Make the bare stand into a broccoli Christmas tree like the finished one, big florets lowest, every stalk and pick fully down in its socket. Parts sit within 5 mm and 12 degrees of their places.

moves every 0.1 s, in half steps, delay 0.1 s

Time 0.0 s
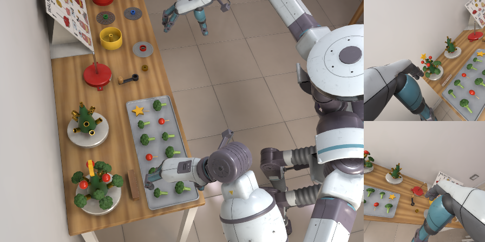C557 R525736500500600501401500511119t521486652i530630654m506630655e610731582 L514747354501600500599499488119t522514652i530370654m506370654e589750264

hold
Li499500500m500502500
Li497500500m500524498
Li494500500m500553482
Li493500499m502567454
Lm503549448
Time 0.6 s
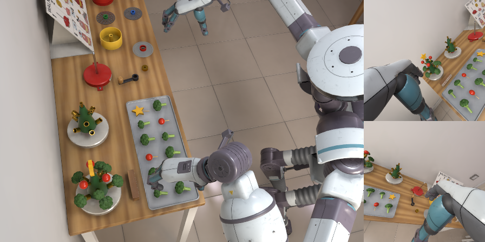C557 R525736500500600501401500511119t521486652i530630654m506630655e610731582 L514747354501600500599499488103t522514652i525371653m506410645e589750264

Lm502522463
hold
Lm500502492
Lm500500494
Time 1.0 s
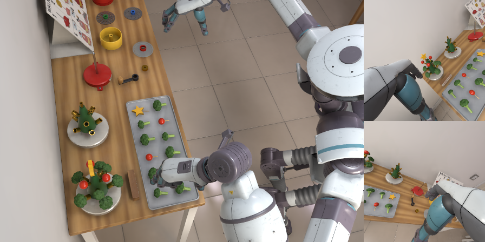C557 R525736500500600501401500511119t521486652i530630654m506630655e610731583 L514747354501600500599499488084t522514652i522374654m508446598e589750264

Ri499500500m500498500
Ri497500500m500476498
Ri494500500m501446482
Ri493500499m502433454
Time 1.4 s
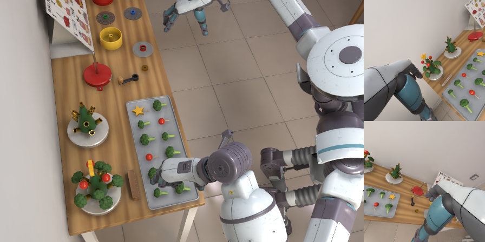C557 R525736500500600501401500511116t521486652i528629654m506615654e610731583 L514747354501600500599499488084t522514652i522374654m508445593e589750264

Rm502451448
Rm502479463
hold
Rm501498492
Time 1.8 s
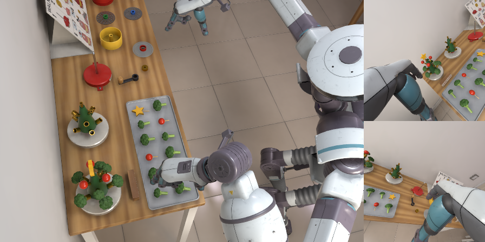C557 R525736500500600501401500511084t521486652i522626654m508555600e610731583 L514747354501600500599499488084t522514652i522374654m508445593e589750264

Rm500499494
hold
R500502500 L500502500
Re504494502 Le505494498
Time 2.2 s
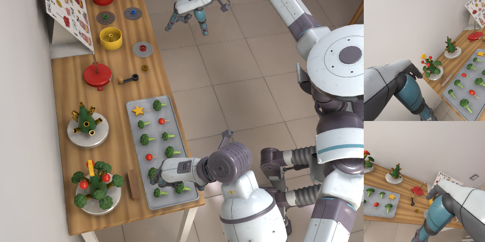C557 R525736500500600501401500511083t521486652i522625654m508554593e610731583 L514747354501600500599499488084t522514652i522374654m508445593e589750264

Re506490502 Le510488496
R500500500 L500500500e513482495
Re510486502 Le513482495
Re512482503 Le516480493
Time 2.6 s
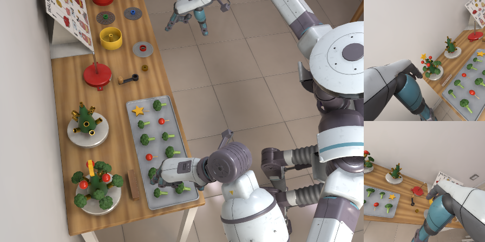C557 R525737500500600501401500511083t521486652i522625654m508554593e611729583 L514748354501600500599499488084t522514652i522374654m508445593e591747263

Re512480503 Le515478495
R500502500e512480503 Le518474492
Re512480503 L500504500e518474492
Re512478503 Le518472492
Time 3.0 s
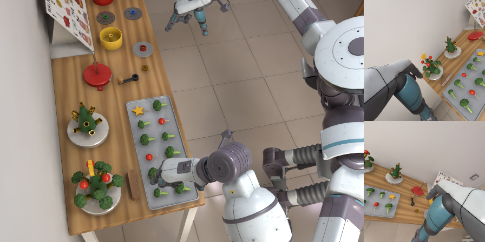C557 R525737500500600501401500511083t521486652i522625654m508554593e614725584 L514748354501600500599499488084t522514652i522374654m508445593e595742262

Re512478503 Le518474494
Re512476503 Le518470494
Re512476503 Le518468494
R500502500e512476503 Le518468494
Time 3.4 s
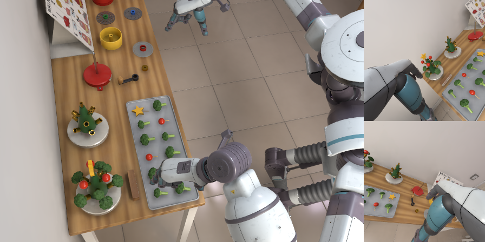C557 R525737500500600501401500511083t521486652i522625654m508554593e616721584 L514748354501600500599499488084t522514652i522374654m508445593e597738261

Re512474503 Le518468494
Re512472503 Le518466494
R500502500e512472503 Le518466494
Re512472503 Le518466494
